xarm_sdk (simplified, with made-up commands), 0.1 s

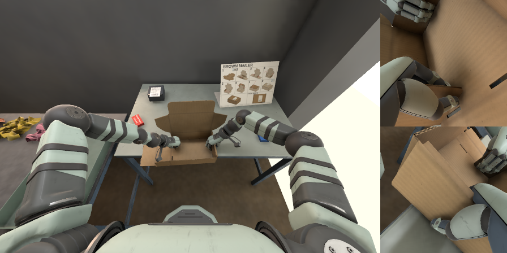R 482 -136 799, -7 -9 -99, -7 99 -8, 4, tips 13 38 103, 17 54 105, 3 55 104, -10 55 102. L 495 91 796, 24 8 -97, -32 95 0, 0, tips 13 -31 104, 16 -40 104, 5 -40 105, -12 -40 102. Base. Head 0 52. Camera 126 2 1464, 62 0 -79, 0 -100 0
right.set_servo_cartesian([481.8, -136.4, 799.1, -175.4, -4.5, -176.3])
right.set_gripper_position(41)
right.move_thumb(12.9, 38.2, 103.2)
right.move_index(17.2, 54.2, 104.8)
right.move_middle(3.2, 55.2, 104.3)
right.move_ring(-10.4, 55.1, 101.8)
left.set_servo_cartesian([495.0, 91.2, 796.4, -180.0, 14.8, -161.2])
left.set_gripper_position(0)
left.move_thumb(13.3, -30.7, 103.5)
left.move_index(16.3, -40.4, 103.7)
left.move_middle(5.0, -40.3, 104.9)
left.move_ring(-11.6, -39.9, 102.2)
base.move(0.0, 0.0, 0.0)
head.move(0.1, 52.0)

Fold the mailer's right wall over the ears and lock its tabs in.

right.set_servo_cartesian([479.5, -142.7, 787.4, -175.3, -6.3, -177.2])
right.set_gripper_position(0)
right.move_thumb(16.3, 64.2, 88.3)
right.move_index(16.9, 39.1, 99.1)
right.move_middle(3.5, 49.7, 101.6)
right.move_ring(-10.2, 52.2, 100.9)
left.set_servo_cartesian([494.4, 103.2, 793.7, -180.1, 14.4, -170.5])
left.move_thumb(17.7, -57.8, 89.6)
left.move_index(16.6, -27.1, 96.6)
left.move_middle(4.2, -32.2, 100.1)
left.move_ring(-9.7, -34.3, 99.4)
base.move(0.1, -0.1, 0.0)
